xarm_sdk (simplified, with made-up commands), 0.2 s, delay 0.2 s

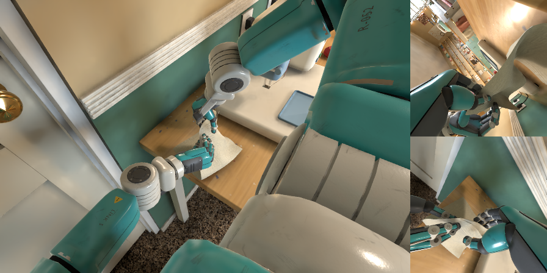R 249 -315 899, -28 6 -96, 94 -19 -29, 26, tips 10 13 82, 14 49 83, 2 49 83, -8 50 80, -18 51 72. L 234 -281 883, 40 -88 -26, 91 42 0, 0, tips 9 -22 83, 13 -32 82, 3 -32 84, -9 -30 81, -18 -30 73. Head -55 52. Camera 81 -65 1253, 35 -50 -79, -82 -57 0
right.set_servo_cartesian([249.0, -314.9, 899.3, -163.2, -0.2, 78.7])
right.set_gripper_position(349)
right.move_thumb(9.6, 13.0, 82.2)
right.move_index(13.5, 48.9, 82.5)
right.move_middle(2.5, 49.1, 82.6)
right.move_ring(-8.3, 49.7, 80.0)
right.move_little(-18.3, 50.5, 71.9)
left.set_servo_cartesian([234.4, -281.3, 883.2, 179.7, 75.0, 114.5])
left.set_gripper_position(0)
left.move_thumb(9.4, -21.9, 83.3)
left.move_index(13.2, -32.0, 82.5)
left.move_middle(2.7, -31.5, 83.7)
left.move_ring(-9.1, -30.2, 80.9)
left.move_little(-17.9, -30.3, 72.5)
head.move(-55.0, 52.0)

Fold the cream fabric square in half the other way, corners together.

right.set_servo_cartesian([250.4, -321.5, 898.5, -164.3, -6.1, 93.0])
right.set_gripper_position(347)
right.move_thumb(9.6, 13.0, 82.6)
right.move_index(13.6, 48.9, 82.5)
right.move_middle(2.9, 49.3, 82.4)
right.move_ring(-8.3, 49.2, 79.9)
right.move_little(-18.4, 50.5, 71.6)
left.move_thumb(12.0, -42.9, 75.5)
left.move_index(12.7, -20.9, 77.9)
left.move_middle(3.1, -26.3, 80.9)
left.move_ring(-8.3, -28.7, 80.7)
left.move_little(-17.8, -30.2, 72.5)
head.move(-55.1, 51.9)
